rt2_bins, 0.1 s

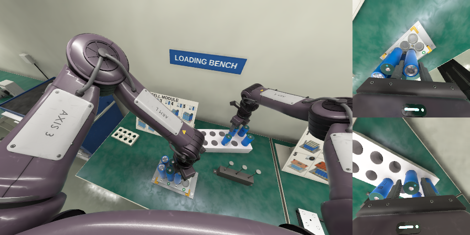R 603 -349 126, 0 0 -100, 58 -82 0, 53. L 312 -10 142, -4 9 -99, -88 -48 -1, 39. Base. Camera 137 1 739, 66 4 -75, 5 -100 0

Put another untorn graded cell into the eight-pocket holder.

0 128 128 128 128 128 128 133 129 127 128 128 128 128 255 128 128 128
